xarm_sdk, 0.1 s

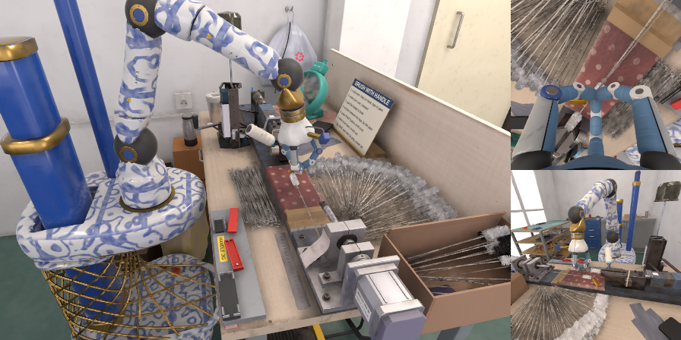R 487 -138 863, 20 0 -98, -98 0 -20, 0, tips 0 -7 133, 6 5 133, -7 4 133. Camera 239 -818 1294, 15 84 -52, 98 -19 -1
arm.set_servo_cartesian([487.3, -138.4, 862.6, -168.3, 0.2, -89.9])
arm.set_gripper_position(0)
arm.move_thumb(0.0, -7.2, 132.5)
arm.move_index(6.3, 4.5, 132.5)
arm.move_middle(-6.5, 4.0, 132.9)

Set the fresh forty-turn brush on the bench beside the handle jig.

arm.set_servo_cartesian([484.3, -141.7, 872.3, -168.3, 0.2, -89.9])
arm.move_thumb(0.0, -3.7, 130.4)
arm.move_index(1.7, 1.2, 128.8)
arm.move_middle(-1.0, 1.0, 128.9)
